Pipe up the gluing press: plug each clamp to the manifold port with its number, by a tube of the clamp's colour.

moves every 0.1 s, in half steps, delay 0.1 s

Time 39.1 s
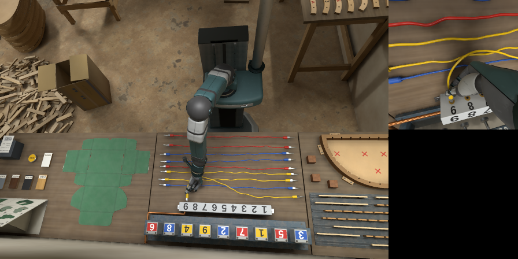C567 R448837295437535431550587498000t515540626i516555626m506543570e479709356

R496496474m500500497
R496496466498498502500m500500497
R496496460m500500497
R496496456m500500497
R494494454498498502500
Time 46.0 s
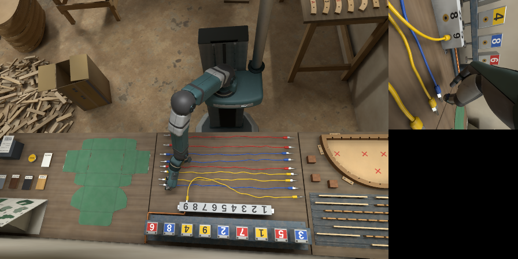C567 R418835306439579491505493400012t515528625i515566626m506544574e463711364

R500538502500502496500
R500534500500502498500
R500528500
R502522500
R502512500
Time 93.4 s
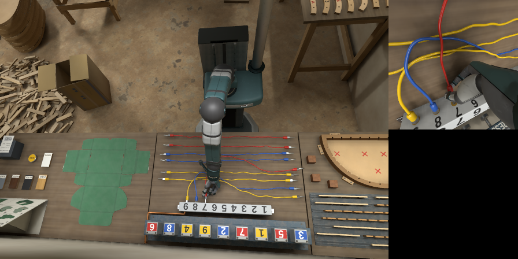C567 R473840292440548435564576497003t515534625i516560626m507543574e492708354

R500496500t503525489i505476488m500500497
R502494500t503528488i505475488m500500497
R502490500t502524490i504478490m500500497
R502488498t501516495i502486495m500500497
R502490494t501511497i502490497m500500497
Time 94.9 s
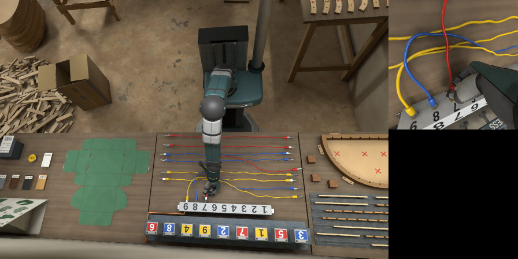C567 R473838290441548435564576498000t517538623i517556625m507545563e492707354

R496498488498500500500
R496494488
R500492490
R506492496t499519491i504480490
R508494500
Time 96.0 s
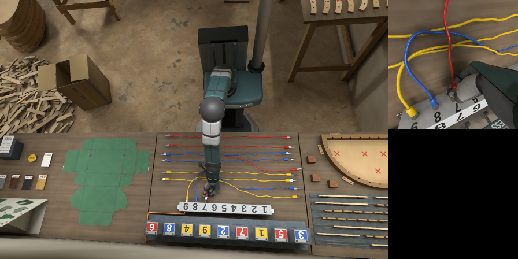C567 R472838289441548435564577498000t519540623i517553624m507545563e492708354

Rt500496500i499505500
Rt498491501i499510501m500498503
R504500508t496489501i499512501m500499507
R506500514t496491501i499509501m499500506
R504500512t498496501i500503501m500500503
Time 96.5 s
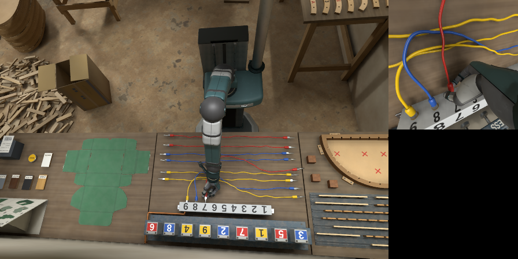C567 R473838290441548435564577498010t517529624i516565625m507543568e492707354

Rm500500502
Rm500500502
R500500500
Rm500500502
Rm500500502
Rm500500502
Rm500500502
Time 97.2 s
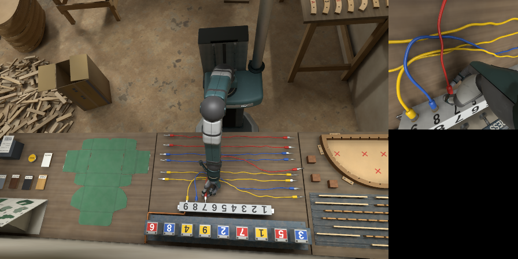C567 R473838291441548435564576498013t515527624i516567626m507543573e492707354

Rt500505500i500494500
R500502500
Rt500505500i500494500
R500502500t499504500i500494500
Rt499504500i500494500
Rt499500500i501496500
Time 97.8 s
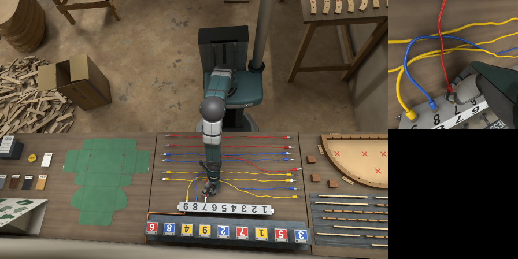C567 R473839291441548435564576498004t515532625i516560626m507543574e492708354

Rt501511497i502489496m500500499
Rt503521492i504479491m500500497
Rt504529487i505473486
R500498502m500500497
R500496502t503528488i504473486m500500497
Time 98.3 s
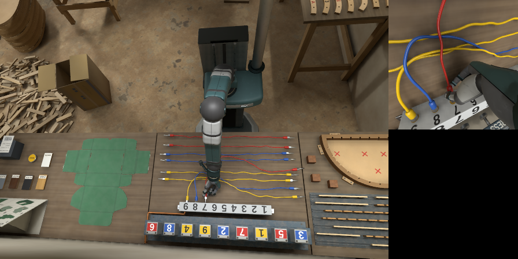C567 R473839291441548435564576498000t516535624i517556625m507543571e492707354

R500494500t503527489m500500497
R500494500i505473487m500500497
R500494496t504521492i504480491m500500497
R500496494t503513496i502487495m500500497
R498498490i502488496m500500497
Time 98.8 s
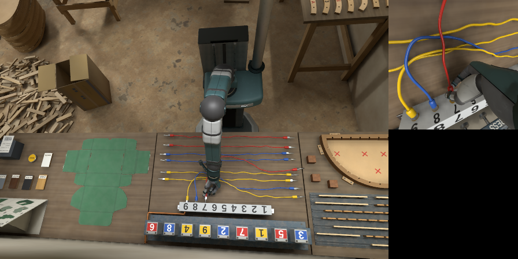C567 R473838291441548435564576498000t514535624i516557625m507544567e493707355

R498498490t503514496i502486495m500500497
R498496490t503518494i503484494m500501498
R498496488t503520493i504480492
R500496488t503522491i504478490m500501499
R502498490t502524490i501475488
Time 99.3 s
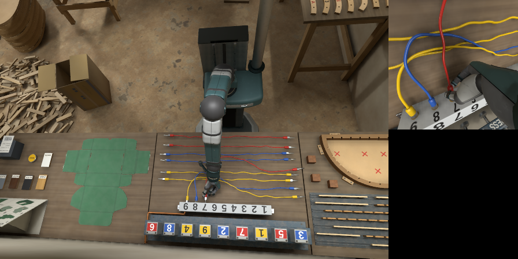C567 R473837289441548435564576498000t517536624i522556626m507545563e492707355

R502502494t502526489i498473486
R500504490t503525489i502473486
R498502488
R496500488t504526489i504474487
R496496488
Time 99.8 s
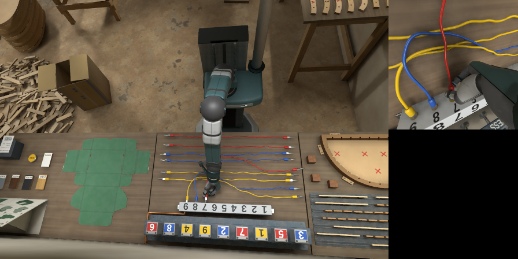C567 R473838290441549436565576498000t516536624i516556625m507545563e492708354

R498494490
R500496494
R502498496
hold
R502498496
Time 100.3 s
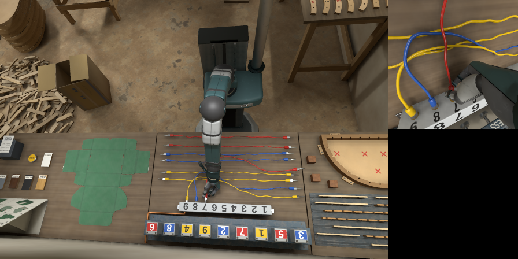C567 R473838290441548436565576498000t516536624i516556625m507545563e492707354

hold
R502496496498500500500
Rt504520492i504480491
R500498498t501507498i501493498
R500500500500500500500t500499500i500501500
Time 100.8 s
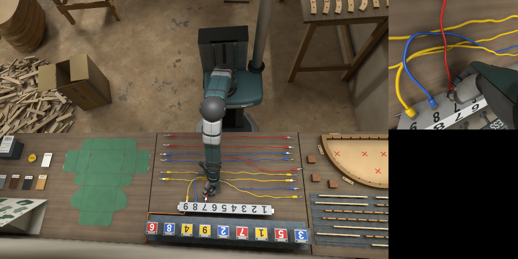C567 R473838290441548435565576498000t516536624i516556625m507545563e492707354

Rt500497500i500503500
R500500502t500496500i499505500
R500498514496496502500t500494500i499507500m500499505
R500498526494494506500m500499504
R500498530494492506500t500498500i500503500m499499508
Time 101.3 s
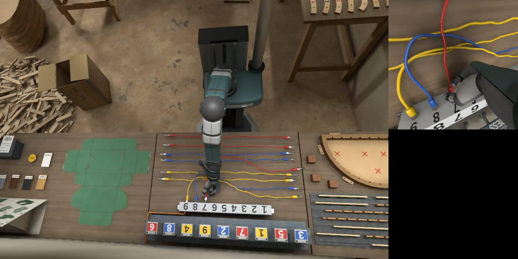C567 R473838292441546433563578498010t516529624i515564626m507544566e492707355

R500500524494494506500m499500504
R500500514m500501504
R500500506m500500502
Rm500500502
Rm500500502
Rm500500502
Rm500500502
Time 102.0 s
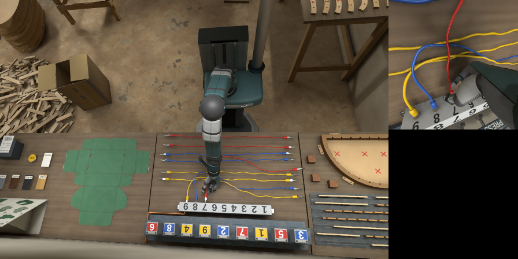C567 R473837295442543431561579497010t516529624i515565626m506544574e492706355

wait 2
Rt499504500i500494500
hold
R500502500t499504500i500494500
Rt500504500i501494500
Rt500504500i501494500
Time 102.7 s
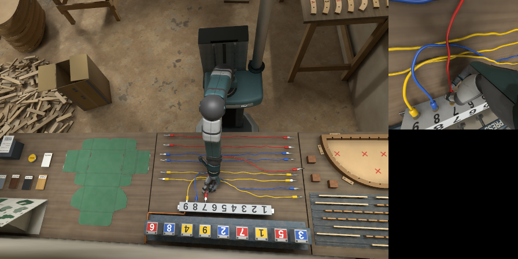C567 R473838295442543431561579497002t515533624i516558626m506544574e492706355

Rt500504500i501494500
Rt500504500i501494499
Rt500504500i501493498
Rt500505500i501493498
Rt500505500i500498500
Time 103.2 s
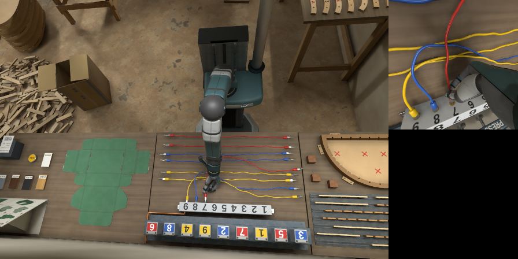C567 R473838295442543431561579497000t515537625i516554626m506544574e492706355

Rt501508498i502490497m500500499
Rt502515495i503483494m500500497
Rt502521491i504476490
Rt501520492i502479491m500500497
R498500492t501516494i502483493m500500497
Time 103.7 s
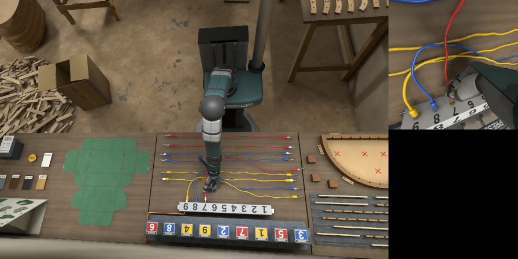C567 R473838295442542431561579497000t515537625i517553626m506544571e492706355

R498498480t501519493i502480492m500500497
R496496474t500521492i499478490m500500497
R496496472t497523491i494477490m500500497
R496498468t500526489i500473487m500500497
R498496460498498502500t502528488i504471485m500500497
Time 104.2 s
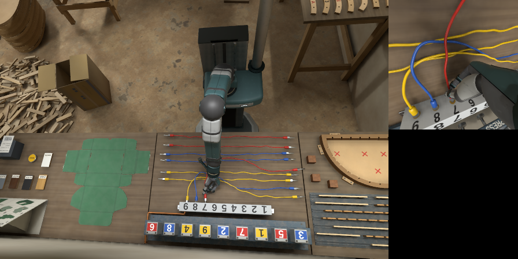C567 R473838294442544431562579498000t516537625i518552626m506544566e492707355

R498494456m500500497
R494494458t502527489i504473487m500501498
R494494466t501521492i503478490
R496496470t501516495i502483493m500500501
Rt500510497i501488496m500500502
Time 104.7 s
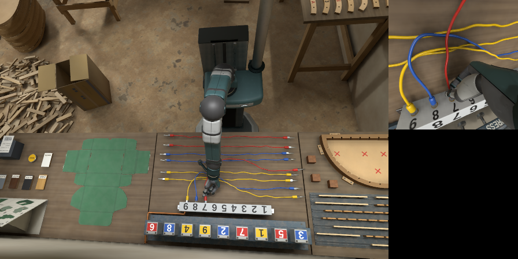C567 R473837291442543431561579498000t516538625i518553626m506545563e492708354

Rt500508497i500489496m500499504
R496498480m500499504
R498498486
R500500494m500500502
R500500498m500500502
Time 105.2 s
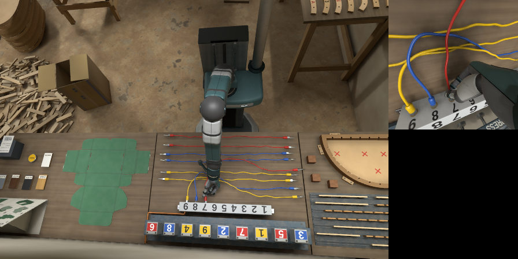C567 R473838291442543431561579498000t515536625i517552626m506543568e492708354

R500500500
Rt501511497
Rt501512497i502489496
Rt501514496i502487495m500500499
hold
Rt501512496i502489496
Rt500504498i500498499m500500502
R498498496500500500500t500495499i499509500m500500505
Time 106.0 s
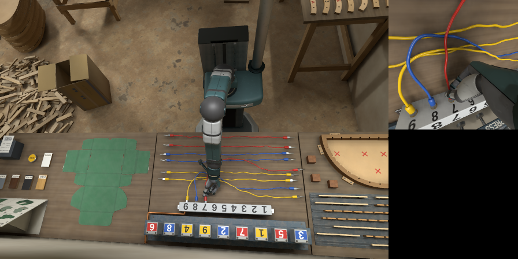C567 R473838291442542430561579498000t515536625i516552626m506543569e492708354

Rt500492499i499514500m500500505
Rt500491500i499514498
Rt500494500i499512498
R500502502t500498501i499504500
Ri500500501
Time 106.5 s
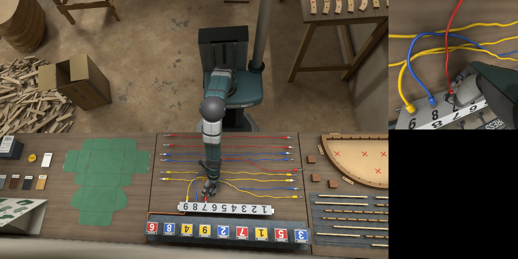C567 R473837291442542430561579497013t515528624i515568624m506543574e492708354

Ri500498501
hold
R510490504500498500500
R526474510500494500500i500499500
R540454524500496498500
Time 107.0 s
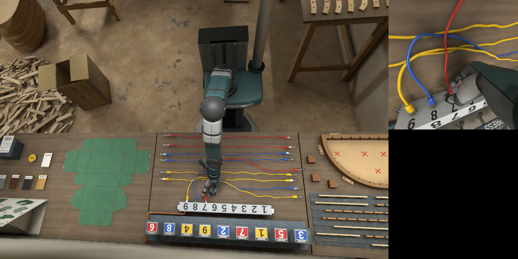C567 R475835292443542429561579499012t515528625i515566625m506543574e494705355

R544440542498502494500
R548442546496510486500
R554462536496518478500
R560482520496524472500
R560492512496526470500
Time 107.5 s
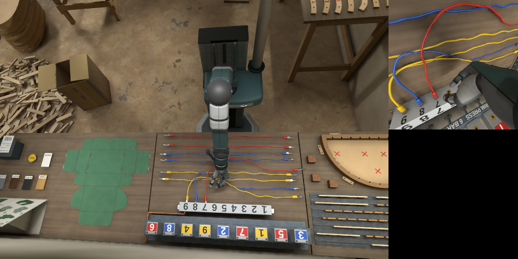C567 R488825301443549434571570489012t515528625i515566625m506543574e501694365

R558494510496526470500
R558496510496526470500
R560496510496526470500
R560496510498526470500
R558494510498526470500
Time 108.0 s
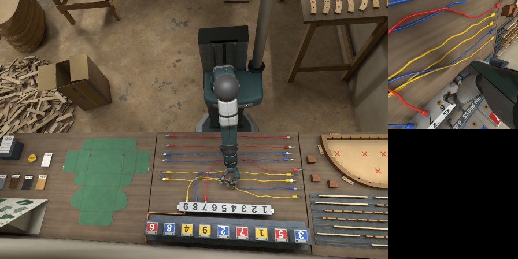C567 R502824304443562446582548469012t515528625i515566625m506543574e507692367

R558496510500526470500
R558496510500526468500
R556496510500526468500
R556494510500526470500
R556496510502524470500
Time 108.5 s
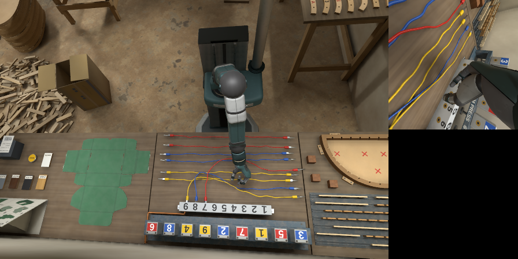C567 R517823307451577459582526450012t515528625i515566625m506543574e513690370

R556496510502524470500
R554496510504526468500
R554496510504526468500
R554496510504524468500
R554496510504524470500
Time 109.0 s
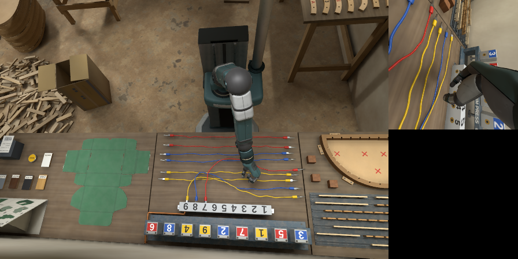C567 R531823310466589471573506432012t515528625i515566625m506543574e517690371

R552496510506524470500
R552496510506524468500
R552496510506524468500
R552498512506524468500
R550498512508524468500
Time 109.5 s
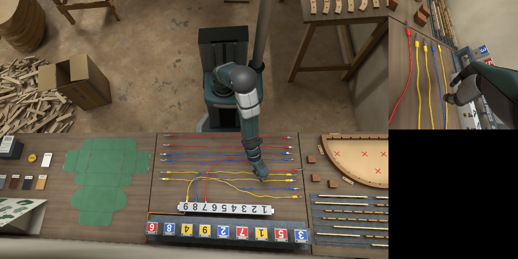C567 R544822313486597481557492418012t515528625i515566625m506543574e522690373

R550498512510524468500
R550498510510524468500
R550498510508524470500
R550498510510522470500
R550498512510522468500
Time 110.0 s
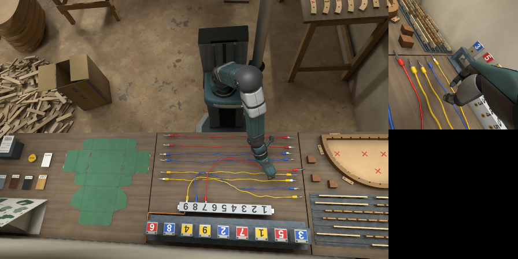C567 R558822316510599490535487407012t515528625i515566625m506543574e526691373

R552498512510522468500
R550500512512522468500
R552502512514522468500
R552508512514522470500
R556514514514520470500
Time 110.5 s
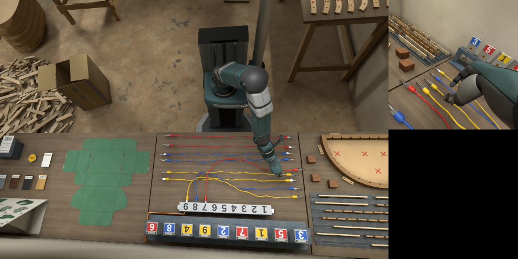C567 R572822319535593496512491401012t515528625i515566625m506543574e532693373

R558522514512518470500
R558534514512516472500
R554542512512512476500
R548544510510508482500
R536540510506504488500
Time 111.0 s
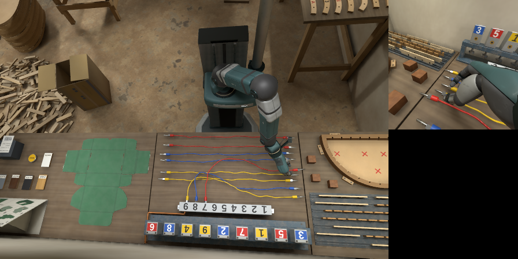C567 R586830322555584500498501400012t515528625i515566625m506543574e542703369

R526530508504502492500
R514520504
hold
hold
hold
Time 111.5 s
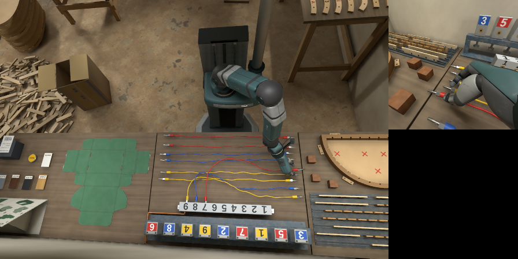C567 R590835323558582501497502400012t515528625i515566625m506543574e546707367

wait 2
R510508500500498500500
R520516500500496500500
R522524500
R518528500500496500500
R510528500
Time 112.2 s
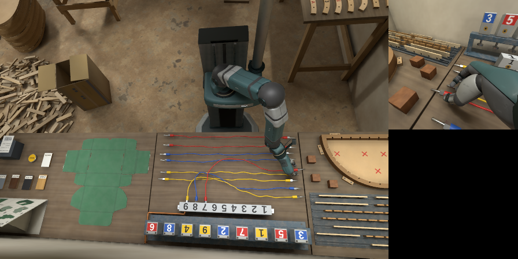C567 R594839323558582502500503400012t515528625i515566625m506543574e549711366

R504526500
R500522500
R500516500
R498512502
R500512500502500502500t499501499
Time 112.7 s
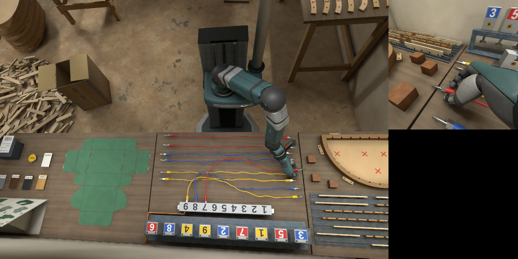C567 R594843323558582502500502400011t516528625i516565625m506543574e550715365

Ri499500500
Rt498501499
Rt498505500i499497501
R498518504t499505500
R498526504i499497500
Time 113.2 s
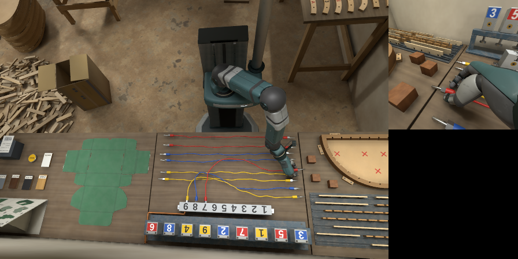C567 R594843322558582501500501400008t516530625i516563626m506543574e550715365

Rt499505500i500494500
R500528506t499505500
Rt499506500i500494500
Rt498507499i500493499
Rt498508499
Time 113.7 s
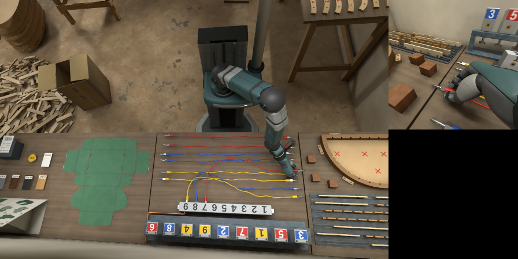C567 R594843322558581500500500400003t517533625i517560627m506543574e550716364

R502524508t498509497i500490497m500500499
R500510508508502502500t499517494i502482493m500500497
R498490506508504502500t500522491i503476490
R494458502510506500500m500500497
R492422496510510496500t501518493i502480492m500500497
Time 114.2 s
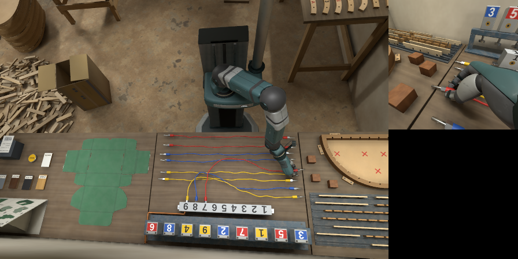C567 R594840323558581502498505400000t515536624i519559627m506543571e548712366

R484400490512516494500t501511496i499486494m500500497
R476398486512518492500t503509497i500488495m500500497
R462410482514524492500t503511497i502488496m500500497
R450428476516530490500i502490497m500500497
R440450470518532490500m500500497
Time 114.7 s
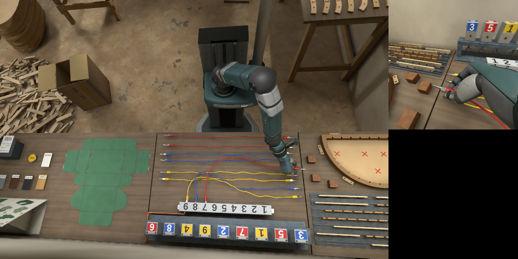C567 R586816318564577500480517403001t516535625i516558626m507544566e536693376

R436468470516534490500m500500497
R436476468516534490500i501489496m500501498
R434480468514534490500m500501498
R432480468514534490500
R432482470514534490500
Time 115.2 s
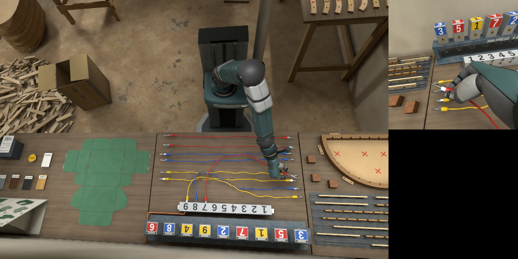C567 R570809310570571490455533417002t516535625i516559626m507545563e526687378

R432480468514534490500
R432482468512534490500
R434482468512534488500
R434482470512534488500
R434484468512534488500
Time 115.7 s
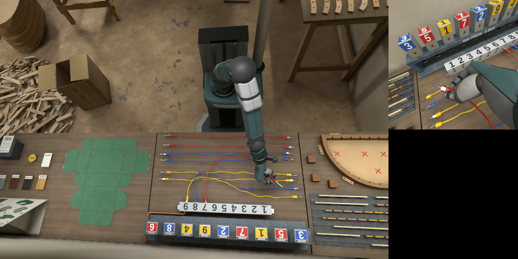C567 R554804302572565476437547438002t516535625i516559626m507545563e519684380

R432484468512534488500
R434488468510534488500
R434490468510534488500t501512496i502488496
R434492466510536488500t501514495i502486495
R434496466512536488500t501512496i502488496
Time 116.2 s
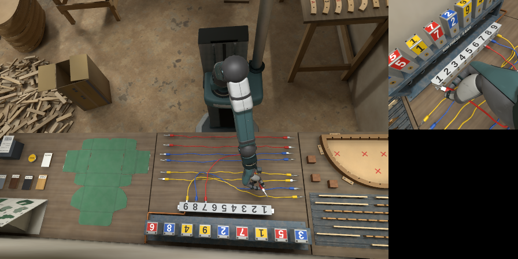C567 R538801293568561460427559465001t516535625i516559626m507545563e513683379

R434502466510534488500t501514495i502486495
R436508464510534490500t501516494i503484494
R436514460510534488500t501518493i503482493
R440518456508534488500t501516494i503484494
R448522450506528490500t501518494i503482494
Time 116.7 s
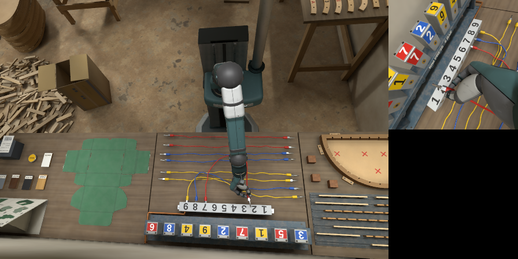C567 R522803283560558445427568493001t516536624i516559626m507545563e508687373

R458522442506522494500t502520493i504480492
R472520442504514496500t502521492i504478491
R484516450t502518493i503480492
R492510464t502520492i501478491
R496506474t503518493i501480492
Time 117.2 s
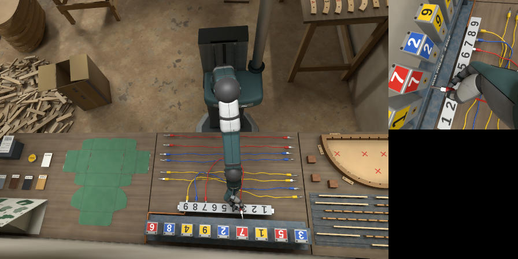C567 R516808270556558441429571503000t515536624i519559626m507545563e506695364

R498502486t503512496i499486495
R498500494500502500500t503509497i498488496
hold
Rt503510497i500488496
Ri501489496
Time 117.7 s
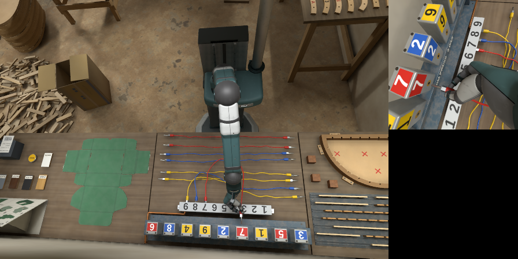C567 R516808268555558440430571504001t516535624i516559626m507545563e506696363

hold
R500500502
hold
R500500500t501513496i502487496
R502502494t501514495i502486495
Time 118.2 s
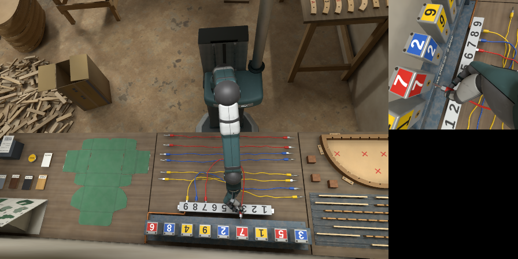C567 R516808268555558440430571504001t517535624i516559626m507545563e506696363

R502504490
R502502488
R500500488
R498500492
R498502492
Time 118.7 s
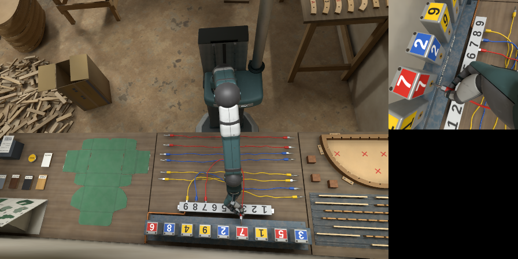C567 R516809265555558440430571504001t517535624i516559626m507545563e506697362

R500498494
R502496494
R500496492
R498500490
R498500488
